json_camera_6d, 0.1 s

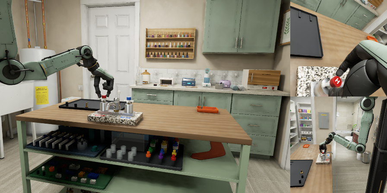R -241 -12 1093, -2 99 17, 75 -9 65, 17, tips 19 31 149, 20 82 150, 8 54 83, -14 51 73. Base. Camera 1143, 2 -99 -17
{"arm": {"position": [-0.241, -0.012, 1.093], "rotation": [-0.660, -0.139, 0.738, 0.751, -0.092, 0.654], "gripper": 0.017, "thumb": [0.019, 0.031, 0.149], "index": [0.020, 0.082, 0.150], "middle": [0.008, 0.054, 0.083], "ring": [-0.014, 0.051, 0.073]}, "base": [0.000, 0.000, 0.000]}

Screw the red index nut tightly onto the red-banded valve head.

{"arm": {"position": [-0.240, -0.013, 1.093], "rotation": [-0.831, -0.116, 0.544, 0.556, -0.133, 0.821], "gripper": 0.018, "thumb": [0.019, 0.031, 0.149], "index": [0.020, 0.081, 0.150], "middle": [0.008, 0.054, 0.086], "ring": [-0.014, 0.049, 0.079]}, "base": [0.000, 0.000, 0.000]}
